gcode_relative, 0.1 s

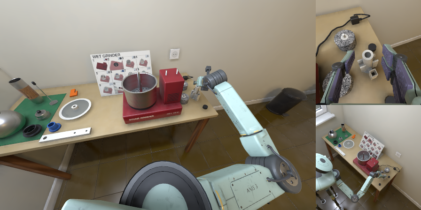R 853 -186 924, 77 -1 -63, -2 -100 0, 54. Base. Head 8 47. Camera 235 11 1342, 68 9 -73, 14 -99 0

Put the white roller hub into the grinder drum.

G91 G1 X3.5 Y0.4 Z-5.2
